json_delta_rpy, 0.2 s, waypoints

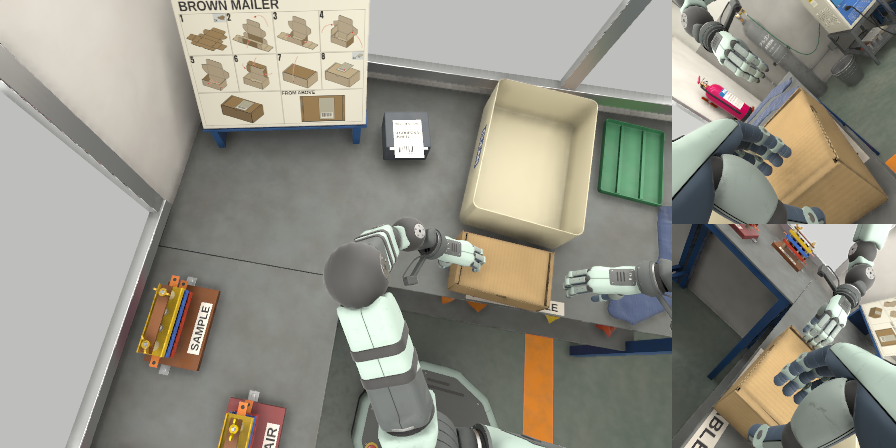R 427 -96 973, -11 3 -99, -3 100 3, 40, tips 13 13 104, 18 65 105, 3 66 105, -11 66 102. L 442 150 911, 1 -30 -95, -13 95 -30, 53, tips 13 -7 104, 17 -72 105, 4 -72 105, -11 -72 102. Base. Camera 162 370 1827, 32 9 -94, 25 -97 0

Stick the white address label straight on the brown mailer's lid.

{"right": {"position": {"x": 13.2, "y": 1.3, "z": -5.0}, "rotation": {"roll": 0.0, "pitch": -0.8, "yaw": 0.4}, "thumb": {"thumb_x": 0.2, "thumb_y": -0.4, "thumb_z": 0.0}, "index": {"index_x": 0.0, "index_y": 0.1, "index_z": 0.0}, "middle": {"middle_x": 0.0, "middle_y": 0.1, "middle_z": 0.0}, "ring": {"ring_x": 0.0, "ring_y": 0.2, "ring_z": 0.0}}, "left": {"position": {"x": 14.0, "y": 17.9, "z": 9.5}, "rotation": {"roll": 5.8, "pitch": -4.3, "yaw": -6.0}, "grip": 0.51, "thumb": {"thumb_x": 0.0, "thumb_y": -7.6, "thumb_z": 0.0}, "index": {"index_x": 0.0, "index_y": 6.6, "index_z": 0.0}, "middle": {"middle_x": 0.0, "middle_y": 6.6, "middle_z": 0.0}, "ring": {"ring_x": 0.0, "ring_y": 6.6, "ring_z": 0.0}}, "base": {"forward": 0.1, "left": 0.3, "turn_left": 0.0}}
